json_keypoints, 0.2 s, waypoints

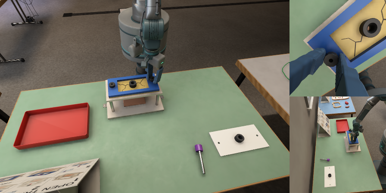R 506 0 160, 0 0 -100, -74 -67 0, 28. Base. Camera 1069 -74 695, -64 5 -77, 7 100 1
{"arm": {"points": [506.4, -0.6, 279.9, 523.7, 15.9, 159.9, 488.1, -16.3, 159.9]}, "base": [0.0, 0.0, 0.000]}

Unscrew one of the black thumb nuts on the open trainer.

{"arm": {"points": [511.4, -4.8, 279.7, 515.2, 5.2, 159.7, 508.7, -13.9, 159.6]}}
